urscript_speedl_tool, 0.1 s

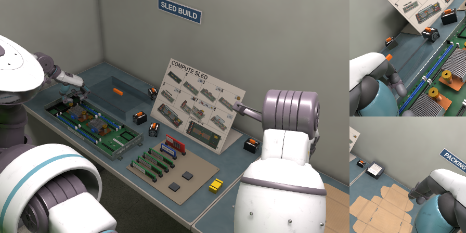R 266 602 613, 0 100 0, 67 0 75, 119, tips 21 -14 152, 30 130 154, 6 130 155. L -443 1048 1486, 0 100 0, -91 0 -41, 16, tips 24 -33 133, 25 -84 135, 9 -55 93. Base. Camera 1133, 1 60 80, 100 -2 0

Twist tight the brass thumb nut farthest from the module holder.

speedl(in_tool([0.000, 0.000, 0.000, 0.00, 0.00, 0.00]), a=5) # right
rq_move(0) # right
set_thumb([0.000, 0.000, 0.000]) # right
set_index([0.000, 0.000, 0.000]) # right
set_middle([0.000, 0.000, 0.000]) # right
speedl(in_tool([-0.152, 0.048, 0.026, 0.01, 0.02, -0.49]), a=5) # left
rq_move(219) # left
set_thumb([0.000, 0.000, 0.000]) # left
set_index([0.000, 0.000, 0.000]) # left
set_middle([0.000, 0.000, 0.000]) # left
set_base([0.000, 0.000, 0.00])
